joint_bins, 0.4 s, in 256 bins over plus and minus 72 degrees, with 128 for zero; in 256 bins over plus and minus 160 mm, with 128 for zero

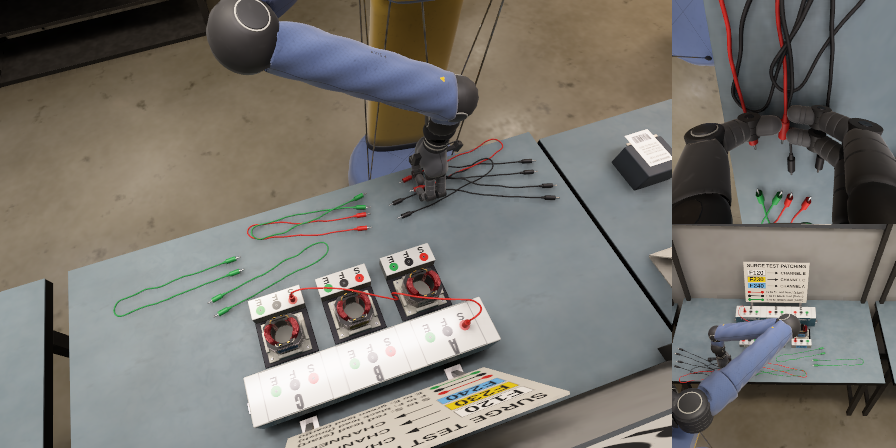R joints 86 32 -119 119 -67 -21 163, 574 -145 9, 5 -5 -100, 98 20 4, 5, tips 0 -14 157, 15 13 159, -15 14 159. Torso joints 858. Base. Camera 1164 -423 992, -46 2 -89, 14 99 -5

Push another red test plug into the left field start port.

133 128 129 132 126 131 131 0 128 127 129 128 129 129 128 129 129 130 128 128 128
